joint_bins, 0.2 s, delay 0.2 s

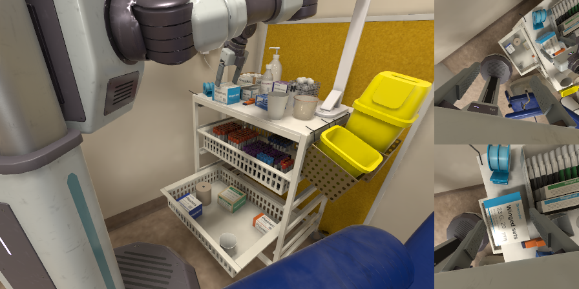R joints 110 49 -103 94 -71 14 -92, 580 -264 882, 22 26 -94, 76 -65 0, 89. L joints 154 -16 -146 63 -29 86 -172, 500 -54 1145, 0 0 -100, 0 -100 0, 104. Torso joints 572. Camera -340 -365 1064, 88 13 -46, 16 -99 2

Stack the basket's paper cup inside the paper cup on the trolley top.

133 138 135 161 125 130 137 219 128 128 128 128 128 128 128 255 128
